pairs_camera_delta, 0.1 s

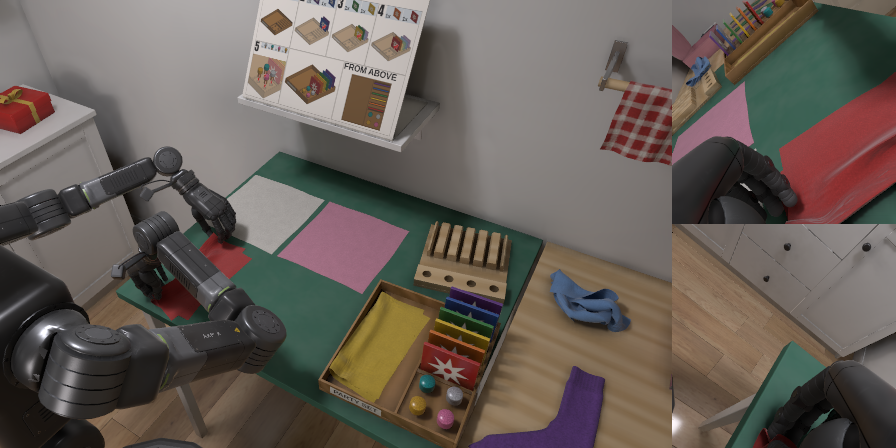R -418 164 1224, 21 79 57, -83 -16 53, 0, tips 16 42 122, 21 56 125, 4 58 125, -12 52 122, -27 55 109. L -311 31 1363, 13 77 62, -85 -24 47, 22, tips 15 -28 124, 21 -65 125, 4 -66 125, -12 -66 122, -28 -68 110. Base. Camera 956, -3 -74 -67

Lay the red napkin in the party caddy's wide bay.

R: position x=+0 y=+0 z=+0 thumb thumb_x=+2 thumb_y=+14 thumb_z=-6 index index_x=-1 index_y=-10 index_z=-4 middle middle_x=+0 middle_y=-4 middle_z=-2 ring ring_x=+0 ring_y=+0 ring_z=+0 little little_x=+0 little_y=+1 little_z=+0 | L: position x=-2 y=-3 z=-3 rotation rx=+1.7 ry=-1.9 rz=+2.1 grip=+7 thumb thumb_x=+0 thumb_y=+5 thumb_z=+0 index index_x=+0 index_y=-5 index_z=+0 middle middle_x=+0 middle_y=-5 middle_z=+0 ring ring_x=+0 ring_y=-5 ring_z=+0 little little_x=+0 little_y=-5 little_z=+0 | base forward=+0 left=+0 turn_left=+0.0
